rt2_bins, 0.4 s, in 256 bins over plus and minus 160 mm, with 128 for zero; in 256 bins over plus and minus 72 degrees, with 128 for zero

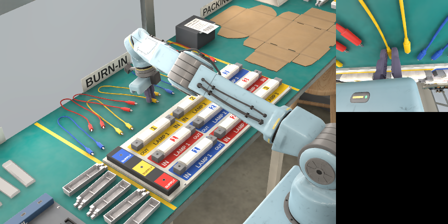R 729 -147 815, -16 -2 -99, 16 -99 -1, 10. Base. Camera -180 797 1750, 53 -59 -61, -77 -64 -4

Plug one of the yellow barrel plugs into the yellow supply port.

0 119 132 130 128 128 140 254 128 128 128
